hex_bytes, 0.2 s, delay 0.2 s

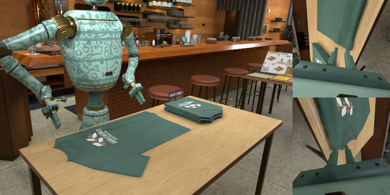R -450 517 1131, 51 68 -53, 47 -74 -48, 22. L -13 517 1558, 51 68 -52, -47 73 49, 22. Base. Camera 597, 1 30 95, 100 -3 0

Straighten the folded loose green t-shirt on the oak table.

7F792E81D8FC7FE7FECD38016D38176FB800800CC1800800800
